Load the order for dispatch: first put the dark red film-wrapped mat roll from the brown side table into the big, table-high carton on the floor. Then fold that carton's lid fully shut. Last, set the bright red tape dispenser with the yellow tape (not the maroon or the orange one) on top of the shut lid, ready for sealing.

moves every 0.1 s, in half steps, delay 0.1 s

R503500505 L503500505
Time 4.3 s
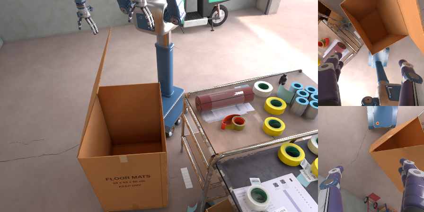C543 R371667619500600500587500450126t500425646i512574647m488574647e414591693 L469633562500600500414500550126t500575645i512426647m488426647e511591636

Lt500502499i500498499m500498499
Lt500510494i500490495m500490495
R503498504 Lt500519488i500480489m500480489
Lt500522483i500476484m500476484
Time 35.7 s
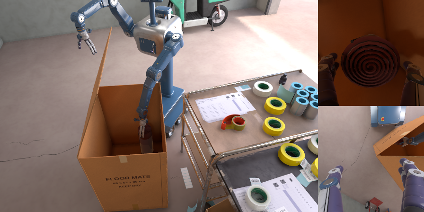C543 R358707624500600500587500450126t500425646i512574647m488574647e404643696 L454879575500600500521500598126t500583640i512418642m488418642e483749609

hold
L503490505
L503472504
L503448504
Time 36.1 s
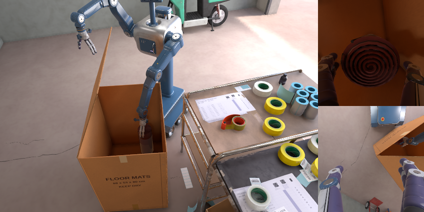C543 R358707624500600500587500450126t500425646i512574647m488574647e404643696 L454878575500600500521500598126t500583640i512418642m488418642e483749608

L503426504
L504412501
L504402499
L504398499
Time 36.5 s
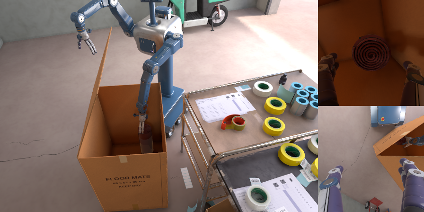C543 R358707624500600500587500450126t500425646i512574647m488574647e404643696 L454861575500600500521500598126t500583640i512418642m488418642e479731604

L504396499
L504396499
L504394497
L504396497
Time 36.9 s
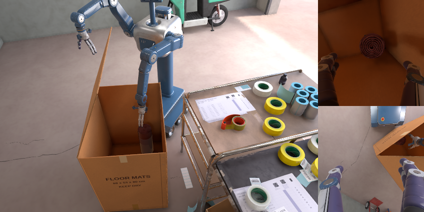C543 R358707624500600500587500450126t500425646i512574647m488574647e404643696 L455839574500600499521501598126t500583640i512418642m488418642e476708604

L504394497
L506394499
L506394499
L504392499
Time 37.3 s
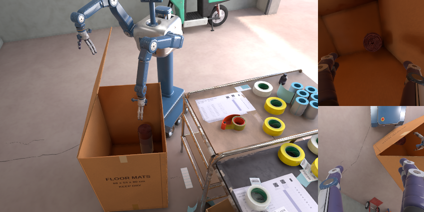C543 R358707624500600500587500450126t500425646i512574647m488574647e404643696 L456816572500600500521501598126t500583640i512418642m488418642e478688608

L504398499
L504396499
L504394499
L504394499
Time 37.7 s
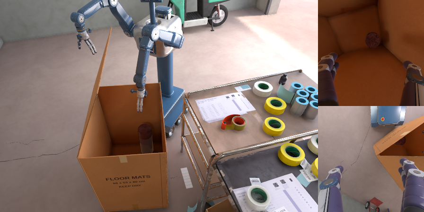C543 R358707623500600500587500450126t500425646i512574647m488574647e404643696 L457794571500600500521500598126t500583640i512418642m488418642e482671616

L506396499
L506398499
L504406499
L504418501
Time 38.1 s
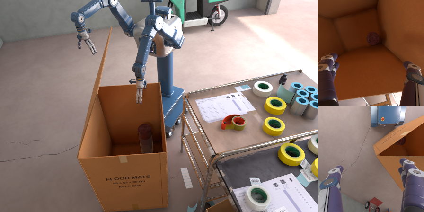C543 R358707624500600500587500450126t500425646i512574647m488574647e404643696 L458771570500600500521500598126t500583640i512418642m488418642e488657625

L502452502
L500484502
hold
hold
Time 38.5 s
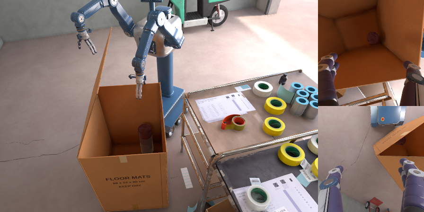C543 R358707624500600500587500450126t500425646i512574647m488574647e404643696 L458763570500600500521500598126t500583640i512418642m488418642e492652629

hold
hold
L501498506
L501500506
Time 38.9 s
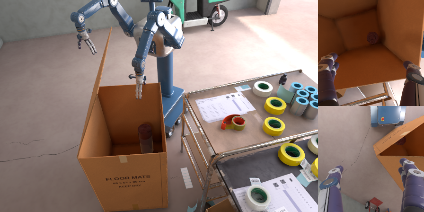C543 R358707624500600500587500450126t500425646i512574647m488574647e404643696 L458763570500600500521500598126t500583640i512418642m488418642e491652629

hold
hold
hold
L495468495493510507500t500490505i500512505m500510505
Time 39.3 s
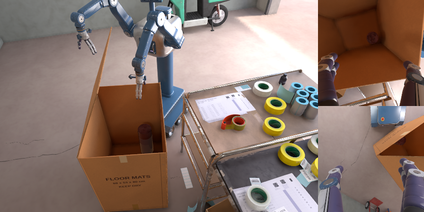C543 R358707624500600500587500450126t500425646i512574647m488574647e404643696 L458763570500600500521500598126t500583640i512418642m488418642e491652629

L489438484485520517500
L483414477480528524500t500491504i500510504m500509504
L482406473477532527500t500494501i500512501m500511501
L482402469475532529500t500496500i500513500m500513500
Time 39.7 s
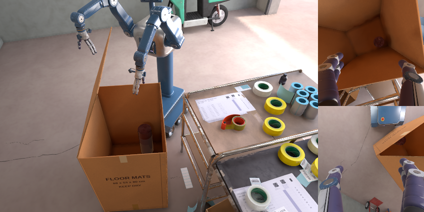C543 R358707624500600500587500450126t500425646i512574647m488574647e404643696 L455749565486598490535515592126t500573645i512429647m488428646e497647634

L480402469475532529500t500496500i500511500m500512500
L479398467475534529500t500490500i500511500m500512500
L481398467475536529500t500489500i500512500m500513500
L481402467475534529500t500490500i500512500m500512500
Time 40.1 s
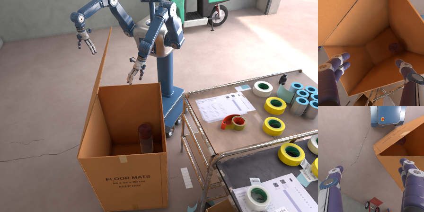C543 R358707624500600500587500450126t500425646i512574647m488574647e404643696 L450727558461590479551540576102t500564646i512445647m488445646e511640638

L481402465473534530500t500492500i500512500m500512500
L481402465473534530500t500492500i500512500m500512500
L481400465474536532500t500491500i500505500m500505500
L483404465476534531500t500490500i500505500m500505500
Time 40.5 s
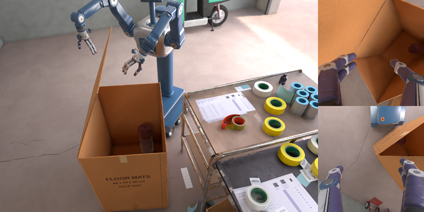C543 R358707624500600500587500450126t500425646i512574647m488574647e404643696 L445706549437574476556565551076t500553646i512460647m488459646e522639636

L483404465475534529500t500490500i500504500m500504500
L480400471477530527500t500490500
L476398482480526524500t500501500m500502500
L475396495484522522500t500492499i500508499m500509499
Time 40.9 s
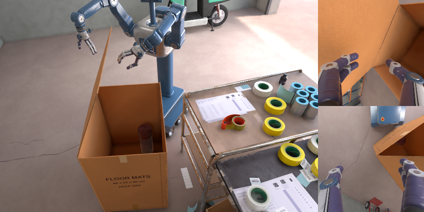C543 R358707623500600500587500450126t500425646i512574647m488574647e404643696 L440684542418555483550583525061t500541646i512464647m488463646e527642629

L472398502485520519500t500497500i500502500m500502500
L460410502485518517500t500489499i500506499m500506499
L444430503487518515500t500499500i500496500m500496500
L431476504492514512500
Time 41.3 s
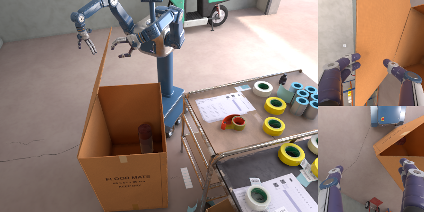C543 R358707624500600500587500450126t500425646i512574647m488574647e404643696 L432662541410542490542591508049t500535645i512469646m488468646e522645625

L431520504496508509500m500496501
L446538505
L464536505
L485522507
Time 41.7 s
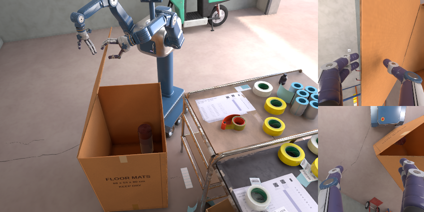C543 R358707623500600500587500450126t500425646i512574647m488574647e404643696 L418666540408538494538593503056t500537645i512464646m488464647e512649620

L497508507
hold
hold
hold
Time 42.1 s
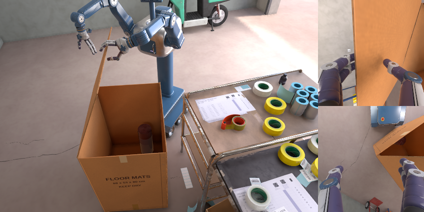C543 R358707624500600500587500450126t500425646i512574647m488574647e404643696 L417668540408538494537593503056t500537645i512464646m488464647e510650620

hold
L505498503
hold
L503500505
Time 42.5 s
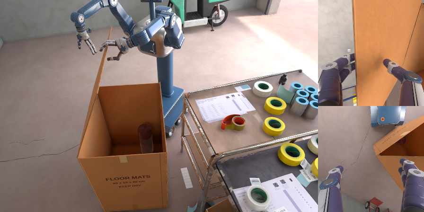C543 R358707624500600500587500450126t500425646i512574647m488574647e404643696 L417667540408538494537593503056t500537645i512464646m488464647e510650620

hold
hold
L522508506
L540518504500500498500
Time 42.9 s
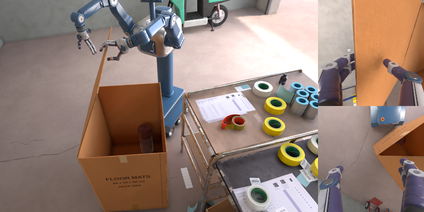C543 R358707624500600500587500450126t500425646i512574647m488574647e404643696 L417668540408538494538593503056t500537645i512464646m488464647e510650620

L557526501499500496500
L571536498499500494500
L583546498501500494500
L589556496501500494500
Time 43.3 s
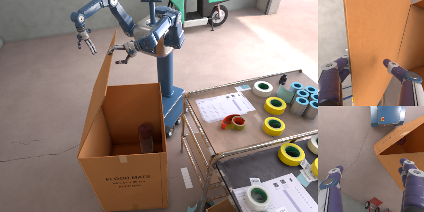C543 R358707624500600500587500450126t500425646i512574647m488574647e404643696 L430675540409540494540592503056t500537645i512464646m488464647e519648621

L589562496501500494500
L587566497500500492500
L583570496500500492500
L579572496500500492500
